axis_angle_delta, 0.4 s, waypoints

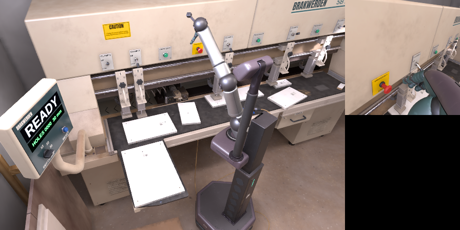R 490 -2 736, 53 -7 -85, 9 -99 14, 96, tips 15 -12 123, 21 106 124, 4 106 125, -13 107 122, -28 104 102. Base. Camera -532 1078 1327, 59 -50 -64, -65 -76 0

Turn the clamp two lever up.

position: 5.8 14.1 -4.7; rotation: -0.05 0.03 1.00 29.7
base: 0.0 0.0 0.0
